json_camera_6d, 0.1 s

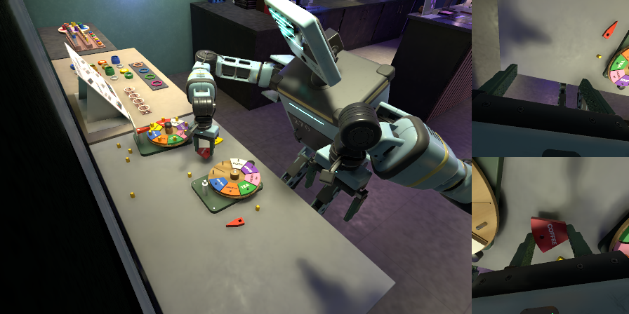R -131 -28 1085, -5 76 65, -94 -25 22, 55. L 221 100 627, -5 76 65, -58 -55 60, 110. Base. Camera 740, 5 -76 -65
{"right": {"position": [-0.131, -0.028, 1.085], "rotation": [-0.327, 0.605, -0.725, -0.944, -0.248, 0.219], "gripper": 0.055}, "left": {"position": [0.221, 0.100, 0.627], "rotation": [-0.816, 0.349, -0.461, -0.576, -0.554, 0.600], "gripper": 0.110}, "base": [0.000, 0.000, 0.000]}

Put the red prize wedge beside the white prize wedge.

{"right": {"position": [-0.124, -0.029, 1.078], "rotation": [-0.167, 0.638, -0.752, -0.985, -0.145, 0.096], "gripper": 0.044}, "left": {"position": [0.221, 0.100, 0.627], "rotation": [-0.816, 0.349, -0.461, -0.576, -0.554, 0.600], "gripper": 0.110}, "base": [0.000, 0.000, 0.000]}
